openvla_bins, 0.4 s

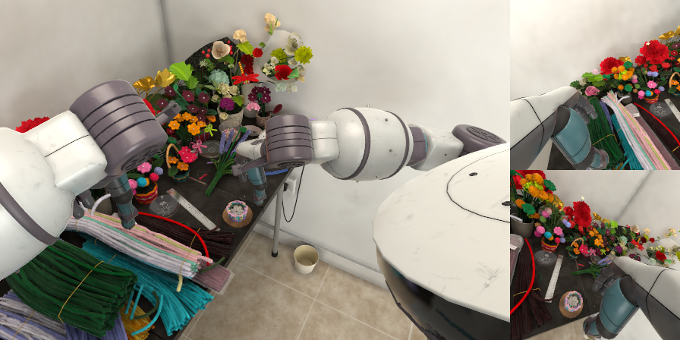R -7 39 860, -2 72 69, -37 -65 66, 60, tips 21 18 153, 30 98 155, 6 98 154. L -255 69 605, -1 73 68, 92 28 -28, 71, tips 21 -12 153, 30 -103 155, 5 -103 155. Camera 750, 1 -73 -68

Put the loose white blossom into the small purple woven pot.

164 128 100 128 128 128 129 128 128 128 128 128 128 128 128 128 127 128 128 128 128 128 152 128 128 128 128 128 128 128 128 128
